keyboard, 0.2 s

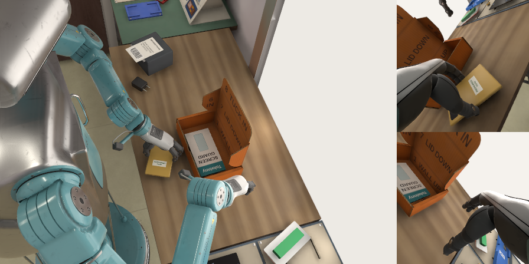R 144 957 394, -1 100 0, 84 0 55, 96, tips 15 -9 124, 21 102 125, 4 102 126. L -48 1054 572, 0 100 0, -99 0 13, 72, tips 15 -2 124, 21 -88 126, 4 -89 125. Base. Camera 1883, 5 84 53, 100 -6 0

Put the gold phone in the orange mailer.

R> x1 L> d1 r22 s1 q1 x15
